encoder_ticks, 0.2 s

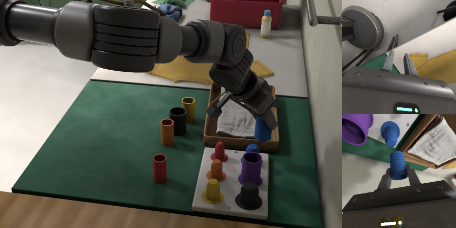R joints 98 60 -117 85 -38 -6 109, 655 -491 118, 56 6 -83, -11 99 0, 39. L joints 114 32 -116 118 -70 12 93, 470 230 182, 0 0 -100, 98 17 0, 27. Torso joints 688. Camera 28 -1213 716, 39 75 -53, 88 -47 -1
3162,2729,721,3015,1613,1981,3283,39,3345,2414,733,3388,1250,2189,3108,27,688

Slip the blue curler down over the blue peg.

3192,2772,680,3046,1635,2032,3209,33,3347,2415,734,3387,1249,2191,3106,27,686
